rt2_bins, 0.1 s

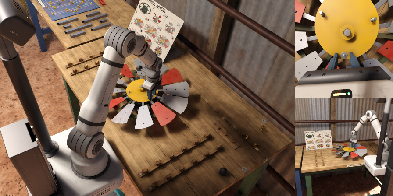R 505 230 88, 0 0 -100, 89 46 0, 36. Base. Camera -79 -660 1202, 36 58 -73, 86 -51 2

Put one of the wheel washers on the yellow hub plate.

0 128 127 132 128 128 128 171 128 128 128
